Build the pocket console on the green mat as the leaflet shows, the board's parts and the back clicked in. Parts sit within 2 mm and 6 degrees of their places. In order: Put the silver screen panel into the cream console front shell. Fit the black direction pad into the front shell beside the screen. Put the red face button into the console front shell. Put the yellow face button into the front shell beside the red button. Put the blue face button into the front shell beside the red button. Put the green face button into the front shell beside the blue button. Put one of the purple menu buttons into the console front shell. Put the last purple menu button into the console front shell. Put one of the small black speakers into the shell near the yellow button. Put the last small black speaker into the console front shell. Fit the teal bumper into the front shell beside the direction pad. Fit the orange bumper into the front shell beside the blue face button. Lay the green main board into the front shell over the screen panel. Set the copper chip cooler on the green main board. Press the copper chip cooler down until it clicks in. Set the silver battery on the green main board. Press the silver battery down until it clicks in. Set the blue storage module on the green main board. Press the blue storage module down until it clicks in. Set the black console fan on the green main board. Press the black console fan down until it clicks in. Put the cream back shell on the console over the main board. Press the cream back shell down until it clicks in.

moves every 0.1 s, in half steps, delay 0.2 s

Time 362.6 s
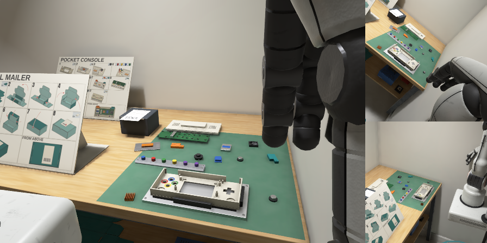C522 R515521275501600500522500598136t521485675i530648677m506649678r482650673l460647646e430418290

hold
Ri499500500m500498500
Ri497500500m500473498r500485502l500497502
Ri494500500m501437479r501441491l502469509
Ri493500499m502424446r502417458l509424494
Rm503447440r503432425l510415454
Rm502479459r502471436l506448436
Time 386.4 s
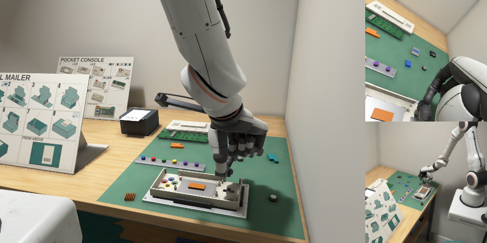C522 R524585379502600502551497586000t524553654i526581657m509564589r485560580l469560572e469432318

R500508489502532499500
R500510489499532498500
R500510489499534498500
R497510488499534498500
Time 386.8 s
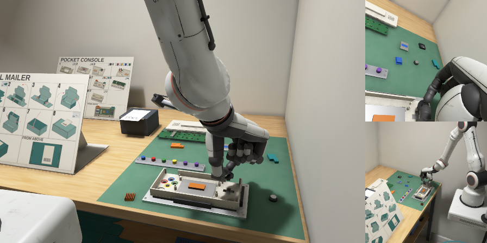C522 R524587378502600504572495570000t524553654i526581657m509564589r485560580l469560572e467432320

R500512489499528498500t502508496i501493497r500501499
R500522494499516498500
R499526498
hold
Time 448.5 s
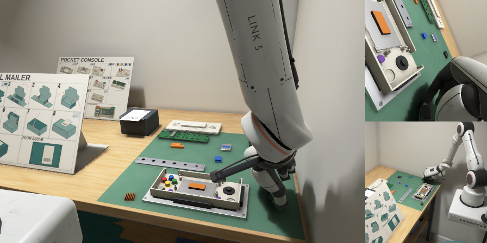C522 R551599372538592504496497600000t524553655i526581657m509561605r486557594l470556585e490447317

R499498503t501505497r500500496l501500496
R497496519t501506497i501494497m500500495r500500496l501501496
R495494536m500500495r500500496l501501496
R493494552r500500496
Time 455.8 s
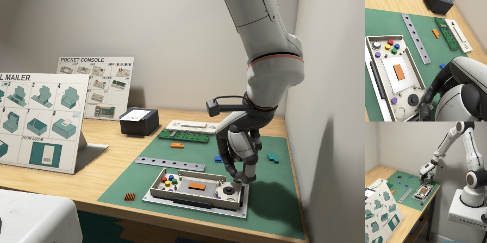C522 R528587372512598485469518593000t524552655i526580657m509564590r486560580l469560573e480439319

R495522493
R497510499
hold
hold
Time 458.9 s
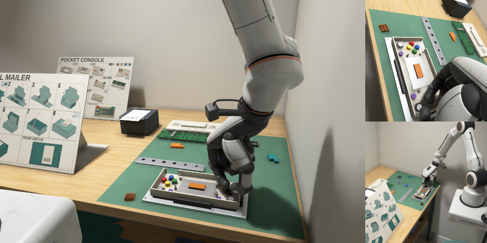C522 R524589366511597479461523589003t524549655i526584657m509562602r486558592l470556584e480439319

R501498502502500499500t500498500i499503500m500499502
R513498516505504496500t500492500i498508500
R528498532510508492500t499486502i498513500
R544500551514512486500t500488500i499511499
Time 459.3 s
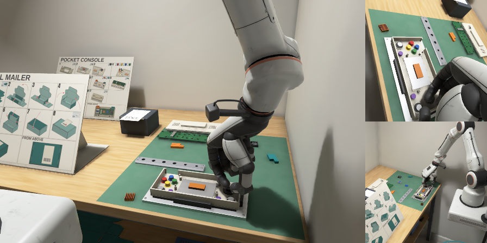C522 R525589368512597481462522590007t524546655i525587657m509562605r486557593l470556584e480439319

R553502563516516481500
R555502568518516480500
R559500571519516477500
R558500570516518476500
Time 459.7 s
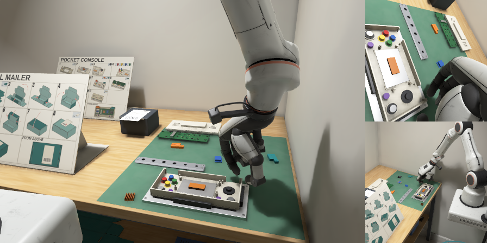C522 R537590382522597490475516595024t524535655i524598656m509562605r486557593l470556584e482442323

R560500571516518476500
R554500567515514477500
R547500559513512480500
R543500554513512480500
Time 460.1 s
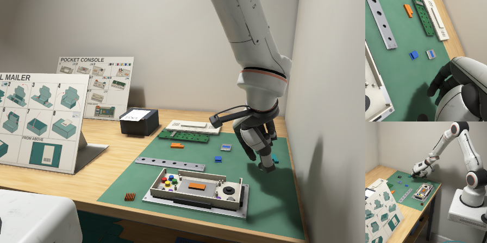C522 R549590396534594495488509599024t524535655i524598656m509562605r486557594l470556584e483445327

R541500548512512480500
R538498547510510481500
R537500545508510482500
R536502546508510482500
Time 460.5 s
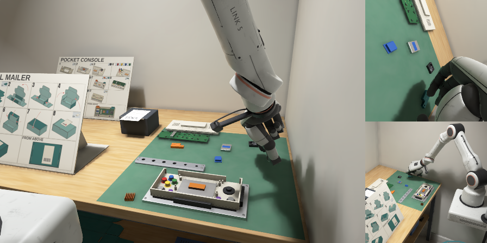C522 R559591408546589499498502600024t524535655i524598656m509562605r486557594l470556584e484451333

R533504539506510483500
R520502524504506488500
hold
hold
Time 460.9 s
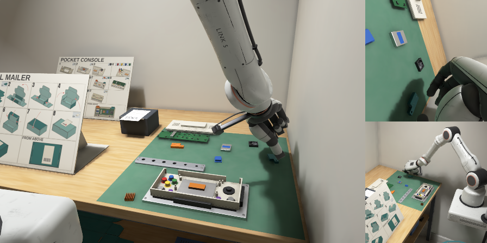C522 R567592417555583498506498600024t524535655i524598656m509562605r486557594l470556584e485457339

hold
R499518498502500499500
R499536498
R499534498
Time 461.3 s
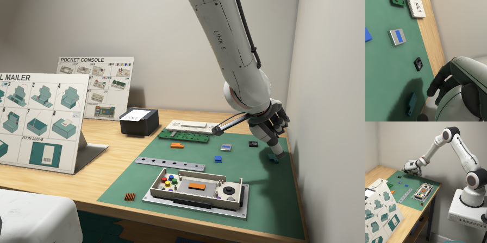C522 R568593418556583499506497600024t524535655i524598656m509562605r486557594l470556584e485459340

R499518498
R497508499
R497502499502500499500
hold
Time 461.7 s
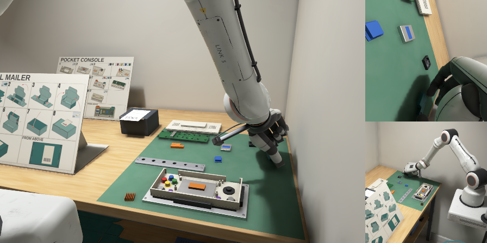C522 R568598418556583499506497600024t524535655i524598656m509562605r486557594l470556584e487462342

hold
R499496498t500506500i500498501
Rt500509500i500496501
Rt500507500i500495500
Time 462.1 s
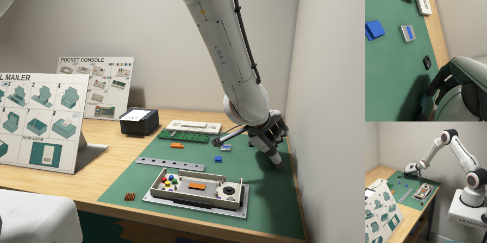C522 R568599418557582500506496600024t524535655i524598656m509562605r486557594l470556584e487462342

Rt500498499i500499499
Rt500500498i501496498m500500499r500500499l500500499
Rt500503498i501494498m500500496r500500496l500500497
Rt501506498i501494498m500499495r500500496l501500496
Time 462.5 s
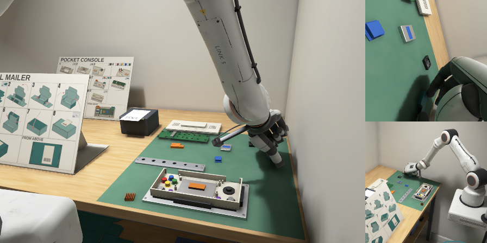C522 R568598418557582500506496600020t524538655i524596656m509561605r486557593l470556584e487462342

R493498498500510500500m500500495r500500496l501501496
R485498495500522500500t501507498m500500495r500500496l501501496
R481498495499526498500m500500496r500501496
R483498494499526498500m500500496r500501496l500501497
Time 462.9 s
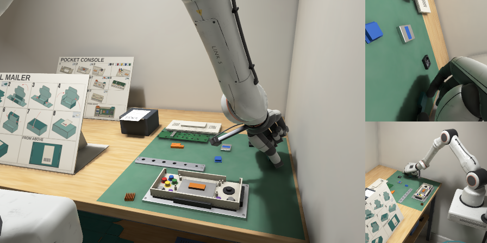C522 R567598417556583495514496599020t524538655i524596656m509561598r486557588l470557579e485462343

R482498492497528499500m500500496r500501496l500501497
R482498492497530499500m500500496r500501496l500501497
R480498493497530499500m500501496r500501496l500501497
R480498493499532498500
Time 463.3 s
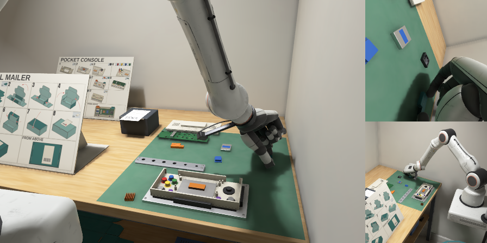C522 R563598415554583484535496594019t524538655i524596656m509561593r486558583l469558575e481461347

R479498491499536498500m500502498r499502498l500501498
R477498490498538501500
R477498490498538501500
R478500489497538499500
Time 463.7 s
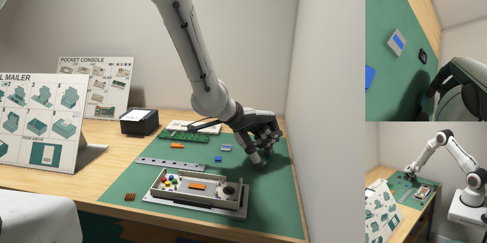C522 R559598413547583471558496582020t524538655i524596656m509563590r486560580l469559572e476462352

R479500491497538499500
R477498492497540499500
R478498489497538499500
R478498489498538501500
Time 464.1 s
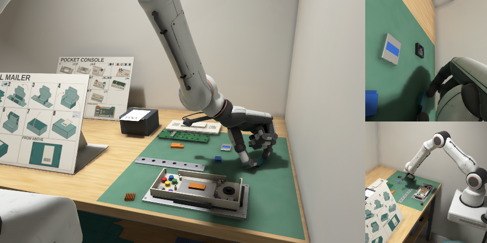C522 R554599411538584460576496564021t524538655i524596656m509564590r486560580l469559572e473464355

R480498488498538501500
R478498489497538499500
R478498489497538499500
R480500488498538501500
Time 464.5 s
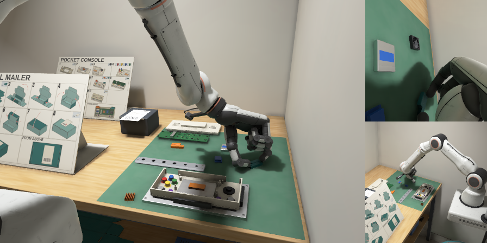C522 R549599408524584451592496540021t524538655i524596656m509564590r486560580l469559572e470468359

R482498488498538501500
R482498488498540501500
R480498488498538501500
R480498487498538501500
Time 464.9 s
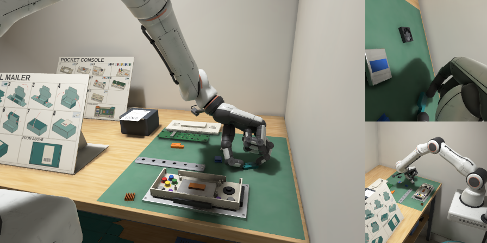C522 R544599405509584446599497511021t524538655i524596656m509564590r486560580l469559572e469474363

R481498486498538501500
R484500487498534501500
R490500491498522501500
R496498495498508501500
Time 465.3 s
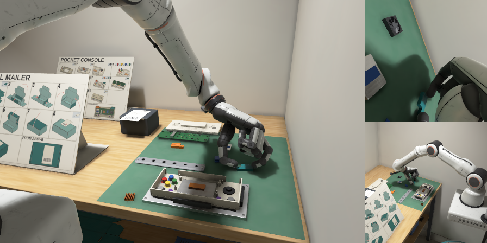C522 R539599403493584446598497483021t524538655i524596656m509564590r486560580l469559572e470481365

hold
hold
hold
hold
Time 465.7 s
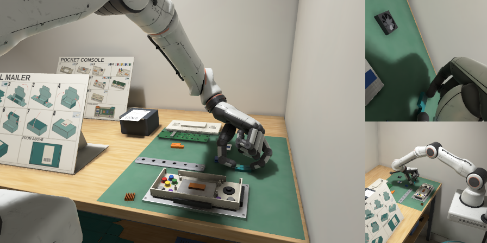C522 R538599402490584446597497477021t524538655i524596656m509564590r486560580l469559572e471484366

hold
R500500496
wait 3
Rt500503499i500497499
R499498498t500499500i500499500
Ri500501500
Rt500498500i500502500
